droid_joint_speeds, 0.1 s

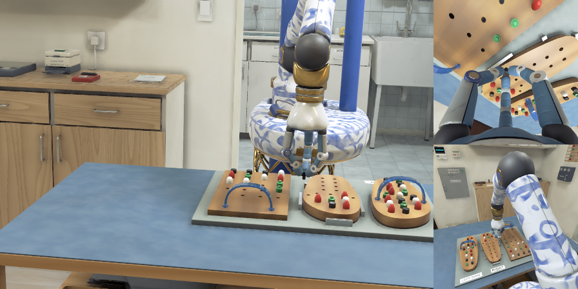R joints -16 37 -16 97 13 48 -120, 547 30 884, 0 0 -100, -40 92 0, 9, tips 0 -12 146, 12 7 146, -10 6 146. Torso joints 516. Base. Camera 1938 19 1269, -96 -13 -24, -14 99 3

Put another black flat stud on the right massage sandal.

[-0.15, 0.27, 0.10, -0.49, -0.05, 0.20, 0.17, 1.00, 0.000, 0.000, 0.000, 0.000, 0.000, 0.000, 0.000, 0.000, 0.000, 0.006, 0.000, 0.000, 0.00]
